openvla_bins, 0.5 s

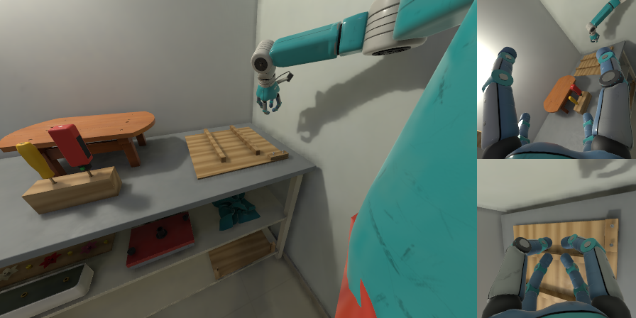R 129 -211 665, 23 46 86, -42 84 -33, 22, tips 0 -18 123, 18 0 123, 0 17 123, -17 0 123. L -510 -127 -199, 36 -43 83, 93 15 -33, 126, tips 0 73 123, 73 0 123, 0 -73 123, -73 0 123. Base. Head -49 31. Camera 366, 0 -85 -52

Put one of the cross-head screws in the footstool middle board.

139 200 120 50 110 159 44 128 128 128 128 128 128 128 128 128 128 128 128 128 128 128 128 128 128 255 128 128 128 128 128 128 128 128 128 128 128 128 128 128 128 128 128
